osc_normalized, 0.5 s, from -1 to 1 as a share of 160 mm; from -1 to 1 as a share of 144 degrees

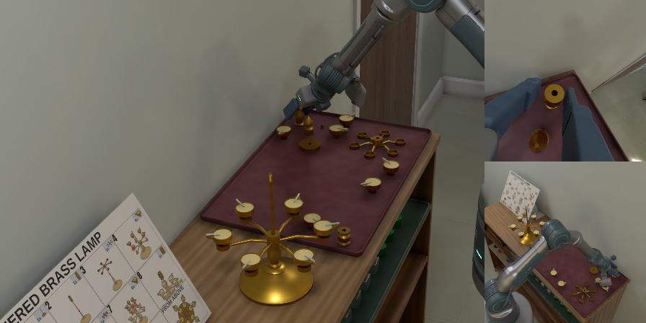R 591 -460 898, 36 -61 -71, -86 -50 0, 43. Base. Camera 515 1593 1961, 11 -85 -51, -99 -9 -6

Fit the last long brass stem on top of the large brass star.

[0.018, 0.012, -0.076, 0.000, 0.000, 0.000, 0.05, 0.000, 0.000, 0.000]
